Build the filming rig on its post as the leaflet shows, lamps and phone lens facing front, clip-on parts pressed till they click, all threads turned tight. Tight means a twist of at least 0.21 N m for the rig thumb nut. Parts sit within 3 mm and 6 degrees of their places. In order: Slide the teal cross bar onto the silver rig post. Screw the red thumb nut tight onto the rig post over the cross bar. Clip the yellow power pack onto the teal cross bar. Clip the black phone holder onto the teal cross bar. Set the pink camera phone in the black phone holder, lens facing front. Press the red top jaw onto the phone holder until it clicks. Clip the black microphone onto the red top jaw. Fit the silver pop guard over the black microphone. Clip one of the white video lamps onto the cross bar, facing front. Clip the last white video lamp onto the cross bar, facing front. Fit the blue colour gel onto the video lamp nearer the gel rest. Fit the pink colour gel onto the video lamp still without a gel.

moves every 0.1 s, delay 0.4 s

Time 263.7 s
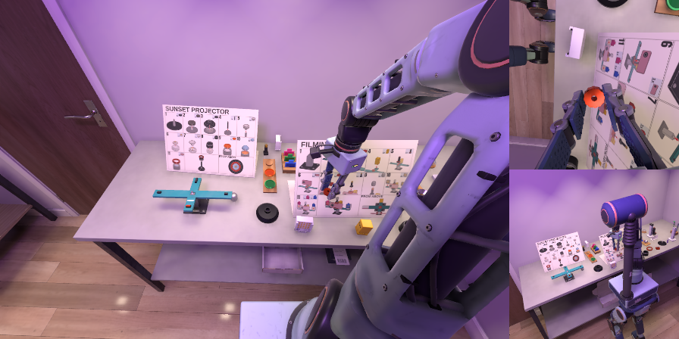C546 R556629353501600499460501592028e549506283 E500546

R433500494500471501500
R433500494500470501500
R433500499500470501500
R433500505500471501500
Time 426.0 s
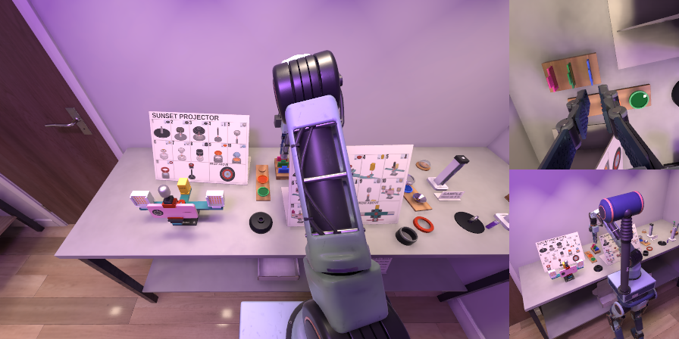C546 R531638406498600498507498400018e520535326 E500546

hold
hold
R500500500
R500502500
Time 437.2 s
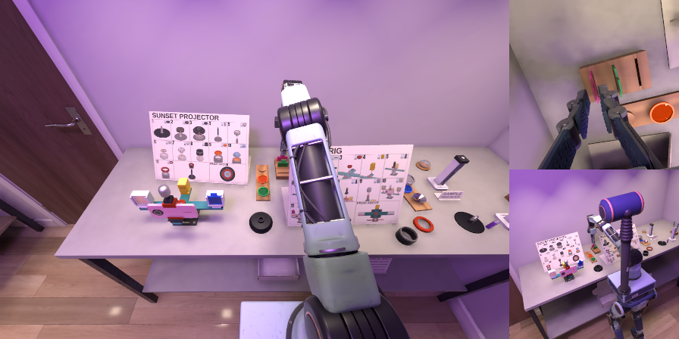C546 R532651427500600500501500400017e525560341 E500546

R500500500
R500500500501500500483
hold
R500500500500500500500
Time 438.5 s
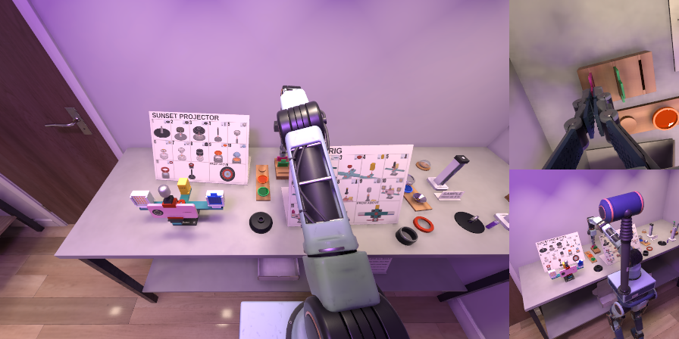C546 R532655427500600500502500400002e525562342 E500546

R491437494
R480440488
R465450480
R454463473
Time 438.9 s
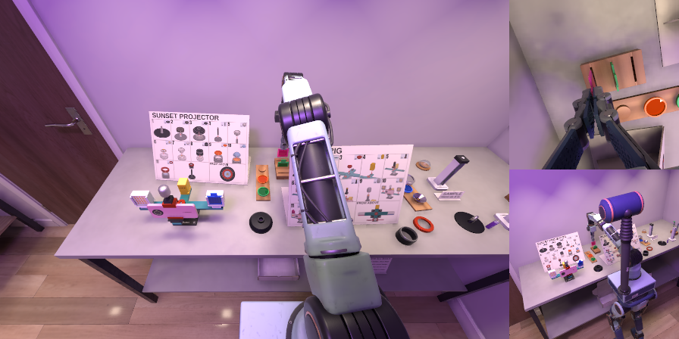C546 R532637427500600501502501400002e526554339 E500546

R447475468
R445484466
R442491465
R442496466
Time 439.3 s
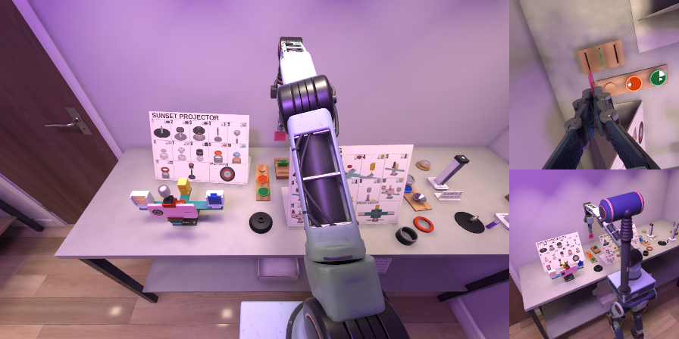C546 R520613420500600501502501400002e519540330 E500546

R441501465
R440503464
R442505465
R441506465e476496478
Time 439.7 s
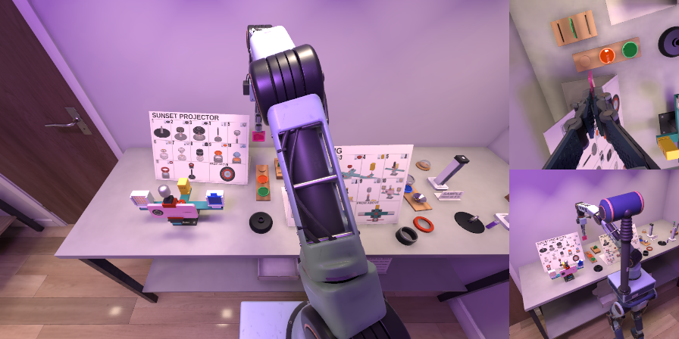C546 R500606407500600501502501400002e510531320 E500546

R442506466
R443506466
R441506465
R442506465
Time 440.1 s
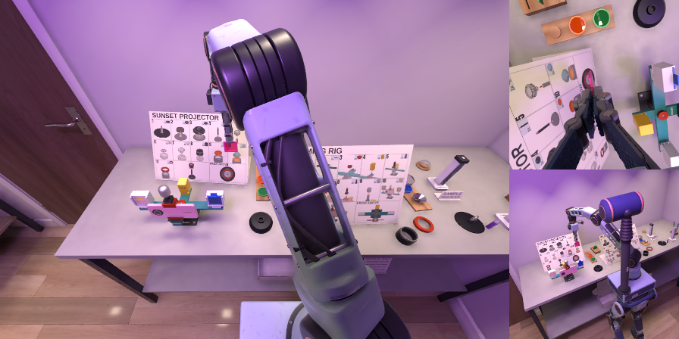C546 R474608391500600500502500400002e500525308 E500546

R442506466
R443506466
R448506468
R454506472
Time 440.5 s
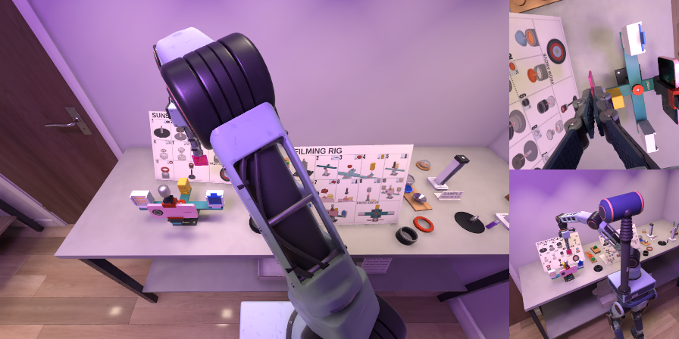C546 R449610375500600500502500400002e490525300 E500546

R461504477
R467504480
R474503484
R481502489500500501500
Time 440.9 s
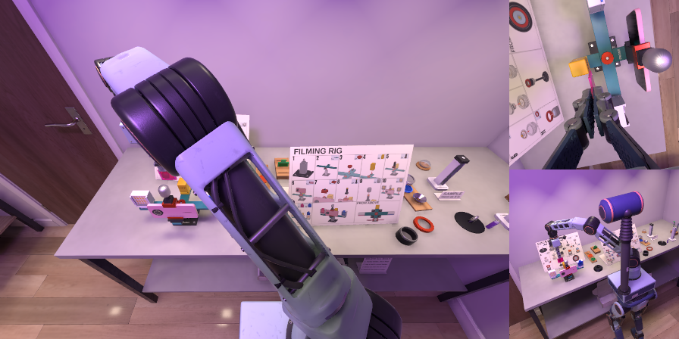C546 R422613359501600500502500400002e478531294 E500546

R490501494
hold
hold
R500500500
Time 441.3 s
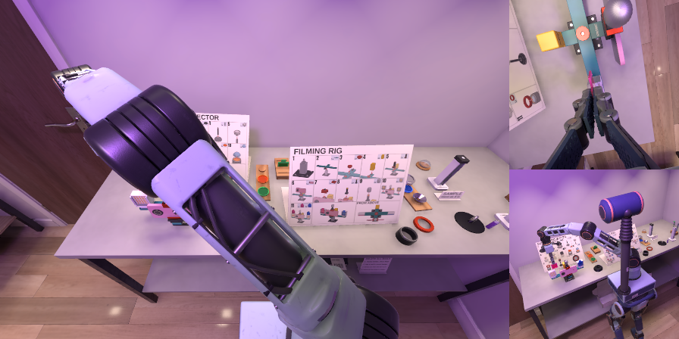C546 R409614351501600500502500400002e473535292 E500546

R498501500
R492504501500501500500
R487507501
R488509501499501500500
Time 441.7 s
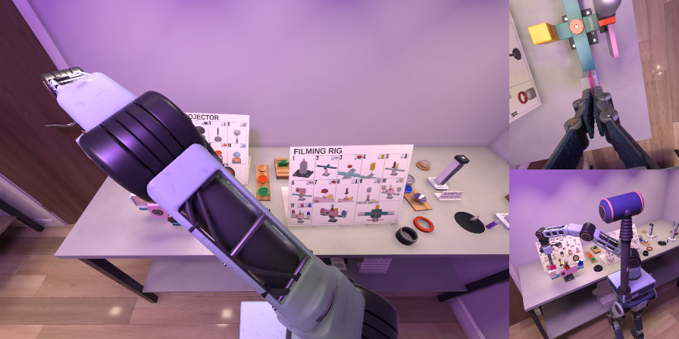C546 R407615350500600500502500400002e472536292 E500546

R493509501
R498508501
R500507500
R500506500
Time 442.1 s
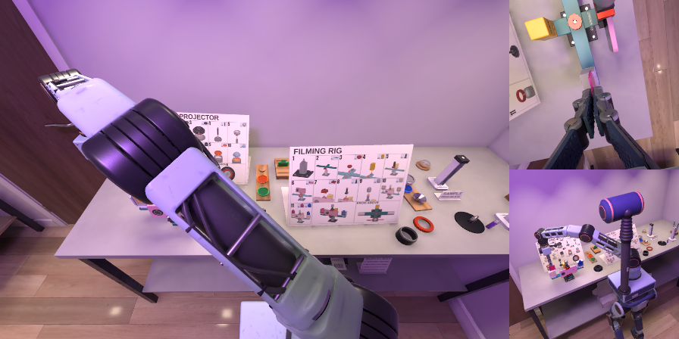C546 R404616350500600500501500400002e470539293 E500546

R500505500
R500503500
R500501500
hold
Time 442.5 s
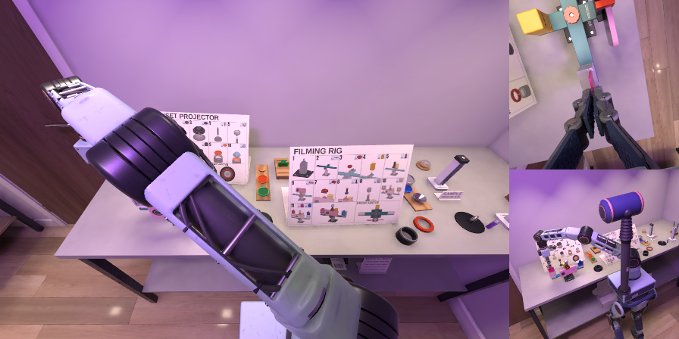C546 R402620350500600499500499400002e469542294 E500546

hold
R500508500
R500516500
R500521500
R500519500
